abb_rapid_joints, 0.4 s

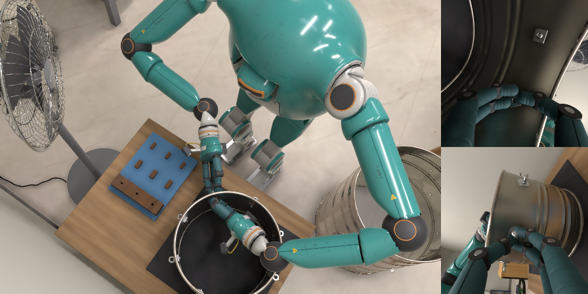R joints 65 35 -75 122 152 43 61, 417 147 139, 56 82 -11, 17 -25 -95, 0, tips 0 -3 144, 12 8 148, -12 2 144. L joints 67 85 -69 105 -17 45 -89, 443 165 131, 1 -92 -40, 24 -39 89, 4, tips 0 13 130, 12 -3 129, -12 -13 131. Torso joints 421. Base. Camera 644 344 1253, -27 -24 -93, -74 68 4
T_ROB_R: MoveAbsJ [64.8,34.5,-75.1,121.6,152.3,42.9,60.9], vmax, fine, tool0;
T_ROB_R: g_MoveTo 0.0;
T_ROB_R: Set_thumb [0.0,-3.0,144.1];
T_ROB_R: Set_index [11.5,8.2,147.6];
T_ROB_R: Set_middle [-11.5,2.2,144.5];
T_ROB_L: MoveAbsJ [67.5,84.6,-68.7,105.4,-17.3,45.3,-88.5], vmax, fine, tool0;
T_ROB_L: g_MoveTo 4.1;
T_ROB_L: Set_thumb [0.0,13.3,129.7];
T_ROB_L: Set_index [11.5,-2.9,128.5];
T_ROB_L: Set_middle [-11.5,-12.9,130.8];
Set_torso [421.3];
Set_base [0.0,0.0,0.0];

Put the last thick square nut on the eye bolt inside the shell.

T_ROB_R: MoveAbsJ [64.6,35.0,-75.2,122.4,152.2,43.1,60.7], vmax, fine, tool0;
T_ROB_R: Set_thumb [0.0,6.9,139.2];
T_ROB_R: Set_index [11.5,-7.3,140.3];
T_ROB_R: Set_middle [-11.5,-3.1,141.9];
T_ROB_L: MoveAbsJ [67.4,84.6,-68.7,105.5,-17.2,45.2,-88.6], vmax, fine, tool0;
T_ROB_L: g_MoveTo 0.0;
T_ROB_L: Set_thumb [0.0,8.7,127.2];
T_ROB_L: Set_index [11.5,-3.4,128.6];
T_ROB_L: Set_middle [-11.5,-5.9,127.7];
Set_base [-0.1,0.0,0.0];
